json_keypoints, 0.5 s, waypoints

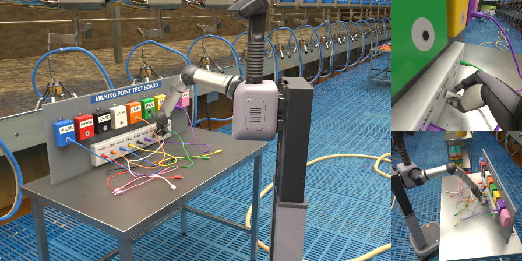R 539 -505 876, 62 -22 -75, -54 -81 -21, 2, tips 10 29 104, 13 49 106, 6 38 53, -8 36 47. Base. Camera 120 1473 1530, 10 -95 -30, -99 -10 0
{"arm": {"points": [465.1, -478.6, 966.7, 545.2, -496.2, 878.4, 533.1, -514.2, 873.9], "thumb": [9.7, 28.6, 103.8], "index": [13.2, 49.1, 105.5], "middle": [5.5, 37.5, 52.8], "ring": [-8.2, 36.0, 46.9]}, "base": [0.0, 0.0, 0.000]}

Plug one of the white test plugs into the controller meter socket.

{"arm": {"points": [466.6, -479.7, 964.1, 546.9, -497.8, 876.2, 536.1, -514.2, 872.0], "thumb": [15.7, 56.6, 90.8], "index": [19.3, 20.5, 90.3], "middle": [5.5, 37.6, 52.8], "ring": [-8.2, 35.3, 47.4]}, "base": [0.1, 0.0, 0.000]}
